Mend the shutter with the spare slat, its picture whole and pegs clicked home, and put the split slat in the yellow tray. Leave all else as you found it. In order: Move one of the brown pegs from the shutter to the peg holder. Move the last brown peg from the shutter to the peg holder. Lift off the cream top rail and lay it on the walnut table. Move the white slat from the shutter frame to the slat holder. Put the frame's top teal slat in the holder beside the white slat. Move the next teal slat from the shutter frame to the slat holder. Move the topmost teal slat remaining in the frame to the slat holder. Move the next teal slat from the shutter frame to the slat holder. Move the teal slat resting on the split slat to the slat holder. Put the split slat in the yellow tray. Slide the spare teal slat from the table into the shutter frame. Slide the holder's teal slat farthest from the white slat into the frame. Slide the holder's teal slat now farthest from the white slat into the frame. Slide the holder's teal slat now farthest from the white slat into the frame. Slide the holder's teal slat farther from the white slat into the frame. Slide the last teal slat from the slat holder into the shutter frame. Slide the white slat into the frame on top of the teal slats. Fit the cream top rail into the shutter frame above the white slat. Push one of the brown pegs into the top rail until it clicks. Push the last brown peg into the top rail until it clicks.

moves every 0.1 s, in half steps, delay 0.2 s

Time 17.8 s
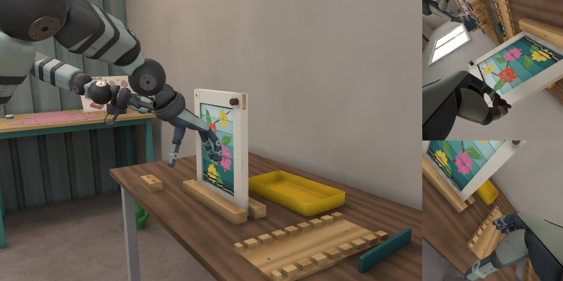C512 R489552440499600500586501550081t513490603i518589604m503590605r489590602e445482366 L462540534576539552441508580007t514476604i514451605m506462552r492464547e348494546

L474536518475490526500
L478536516475490526500
L480536517475490526500
L481534516474490525500
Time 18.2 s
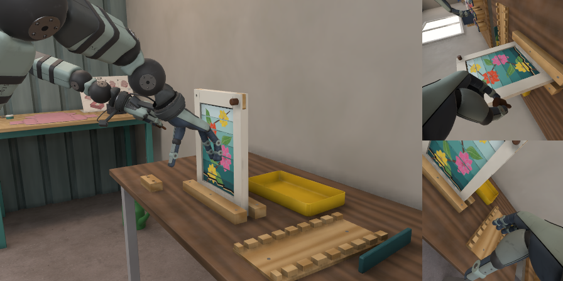C512 R489552440499600500586501551081t513490603i518589604m503590605r489590602e445482366 L456549538563562547433511574007t514476604i514451605m506462552r492464547e346494546

L485534514474490525500
L488534513475490526500
L490532513475490526500
L492530511474492525500
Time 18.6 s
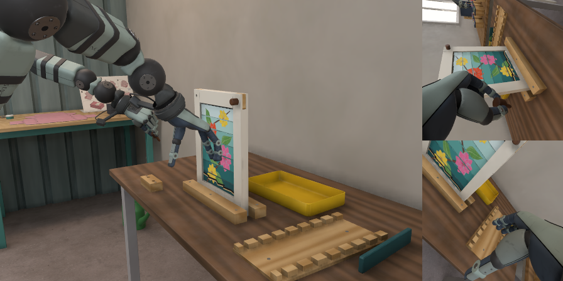C512 R489552440499600500586501550081t513490603i518589604m503590605r489590602e445482366 L452557542545581538426511566007t514476604i514451605m506462552r492464547e348493546

L492532511474492525500
L493532512475490526500
L492532514475490526500
L493532512476490525500
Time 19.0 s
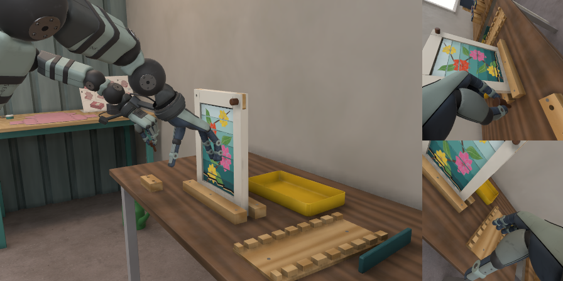C512 R489552440499600500586501550081t513490603i518589604m503590605r489590602e445482366 L450565544526594523420508560007t514476604i514451605m506462552r492464547e353494545

L493536512476490525500
L494548511479492522500
L494560508482494517500
L496558505490496510500
